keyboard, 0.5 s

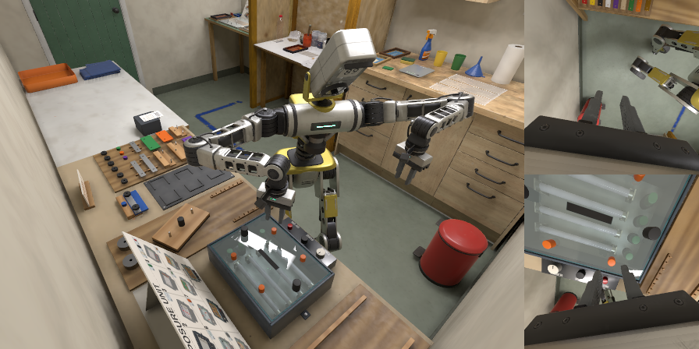R 49 731 665, 0 100 0, -93 0 37, 34. L 513 686 819, 0 100 0, -53 0 85, 32. Base. Camera 888, 1 64 77, 100 -1 0

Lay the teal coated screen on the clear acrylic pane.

B 0 0 4.7
